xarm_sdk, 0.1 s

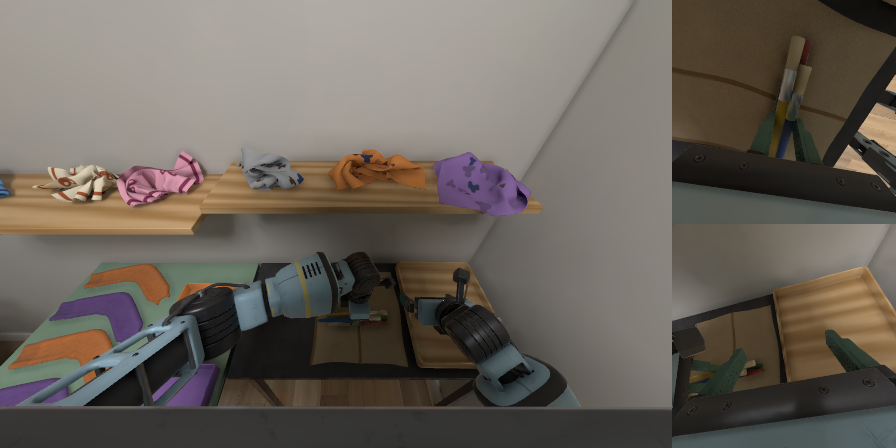R 414 -234 146, 71 0 -71, -1 -100 -1, 110. L 415 -54 51, 0 1 -100, -100 -5 0, 27. Base. Head 0 42. Camera 110 0 680, 74 0 -67, 0 -100 0
right.set_servo_cartesian([414.0, -234.5, 145.7, -179.1, -45.0, -1.4])
right.set_gripper_position(850)
left.set_servo_cartesian([414.8, -54.1, 50.5, -179.8, 0.7, -87.3])
left.set_gripper_position(206)
base.move(0.0, 0.0, 0.0)
head.move(0.0, 42.0)

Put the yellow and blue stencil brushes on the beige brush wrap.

right.set_servo_cartesian([414.0, -234.4, 145.7, -179.1, -45.1, -1.4])
left.set_servo_cartesian([411.8, -64.1, 44.5, -179.8, 0.7, -89.8])
left.set_gripper_position(186)
base.move(-0.1, 0.0, 0.0)
